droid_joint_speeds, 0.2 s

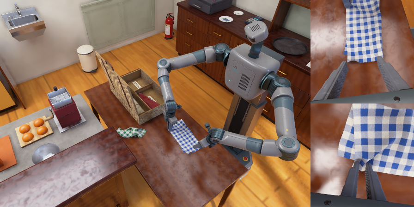R joints 76 34 -99 98 76 -76 73, 589 -167 14, 0 0 -100, 11 99 0, 15. L joints 86 45 -102 109 -83 52 -33, 562 115 122, -1 -47 -88, -100 3 0, 70. Torso joints 786. Base. Camera 1289 669 1403, -39 -58 -71, -82 57 -1

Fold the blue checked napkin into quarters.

[0.00, 0.01, 0.01, 0.01, 0.01, 0.00, 0.00, 0.88, 0.00, 0.00, 0.00, 0.00, 0.00, 0.00, 0.00, 0.46, 0.000, 0.000, 0.000, 0.00]
